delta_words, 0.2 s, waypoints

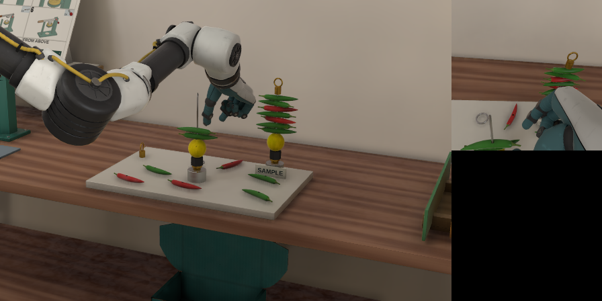R -11 400 1485, -34 88 33, 69 0 72, 16, tips 15 25 124, 15 69 126, 6 43 73, -10 39 65, -22 39 59. Base. Camera 1380, 1 30 95, 100 -2 0

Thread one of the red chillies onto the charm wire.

R right 14 down 19 near 18 cw 8 open 1t500500500i500500500m499500501r500501501l501500500 B500500500
